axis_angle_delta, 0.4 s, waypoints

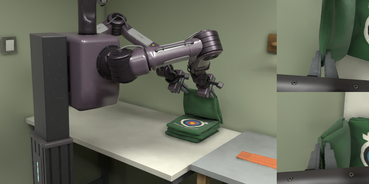R 697 -79 985, 75 25 -61, -58 -20 -79, 6. L 651 55 985, 80 9 -60, -57 -19 -80, 6. Base. Camera -585 -1222 1422, 57 78 -25, 81 -58 2

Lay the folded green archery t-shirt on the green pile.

right position: -3.3 -1.1 -2.9; rotation: 0.72 -0.69 0.02 0.7; gripper: 0.4
left position: -3.2 -1.1 -2.9; rotation: 0.20 -0.98 -0.07 0.4; gripper: 0.4
base: 0.0 0.0 0.0
